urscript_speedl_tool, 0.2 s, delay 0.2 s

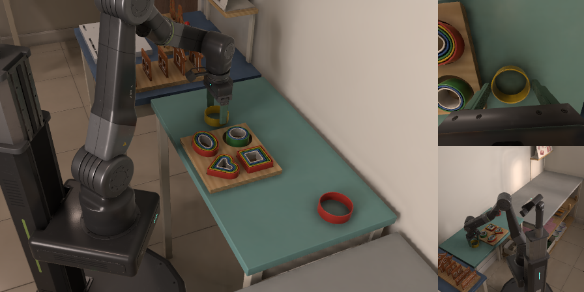R 26 847 1195, 0 100 0, -41 0 91, 86. Base. Camera 877, 3 64 77, 100 -4 0

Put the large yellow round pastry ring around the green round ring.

speedl(in_tool([0.003, 0.003, 0.005, 0.00, 0.00, 0.00]), a=5)
rq_move(98)
set_base([0.000, 0.000, 0.00])
